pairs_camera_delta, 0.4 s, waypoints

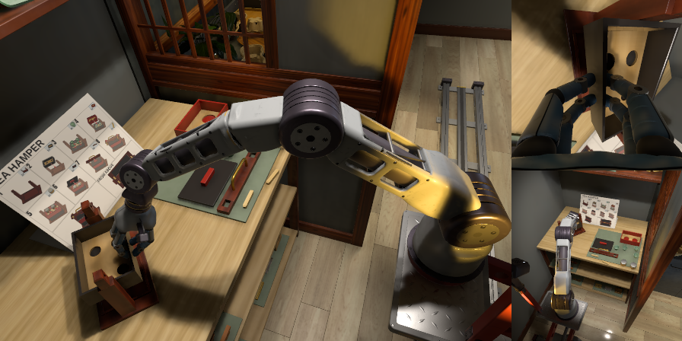R -322 196 882, -32 77 55, -84 4 -54, 2, tips 18 -8 146, 18 10 147, -18 10 147, -18 -8 146. Base. Camera 856, -10 -68 -72

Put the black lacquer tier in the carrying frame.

position x=+5 y=+40 z=+42 rotation rx=+0.5 ry=+0.6 rz=-0.6 grip=-2 thumb thumb_x=+0 thumb_y=+15 thumb_z=-7 index index_x=+0 index_y=-24 index_z=-13 middle middle_x=+0 middle_y=-24 middle_z=-13 ring ring_x=+0 ring_y=+22 ring_z=-12 | base forward=+0 left=+0 turn_left=+0.0
